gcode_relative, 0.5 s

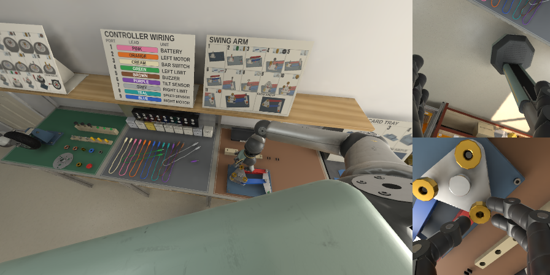R 375 -292 892, 0 0 -100, 91 41 0, 24, tips 0 -22 144, 23 15 145, 0 20 146, -23 82 144. L 361 428 1402, 0 0 -100, 0 -100 0, 126, tips 0 76 145, 23 -74 147, 0 -74 147, -23 -74 147. Base. Head -13 56. Camera 123 -16 1638, 54 -13 -83, -22 -97 0

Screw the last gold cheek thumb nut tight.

T1 G91 G1 X4.0 Y7.0 Z-0.5 A0.4 B-0.2 C57.0 S25.3
T1 M100 (thumb) 0.0 1.0 1.3
T1 M100 (index) 0.0 4.9 1.5
T1 M100 (middle) 0.0 0.0 0.8
T1 M100 (ring) 0.0 10.5 -5.7
